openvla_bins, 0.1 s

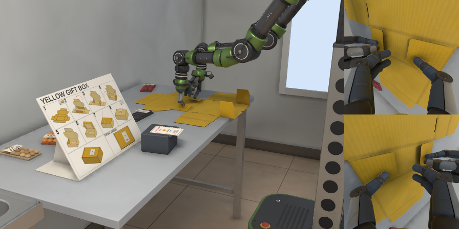R 112 -110 2214, -32 93 -20, -37 -31 -87, 49, tips 0 -35 145, 12 31 147, -12 31 147. L 68 -82 2128, 19 61 77, -35 77 -53, 48, tips 0 35 145, 12 -31 147, -12 -31 147. Base. Camera 632, 0 -95 -31

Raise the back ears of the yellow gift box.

128 128 128 128 128 128 98 128 128 128 128 128 128 128 128 128 128 128 128 128 128 128 97 128 127 129 128 128 128 128 128 128 128 128 128
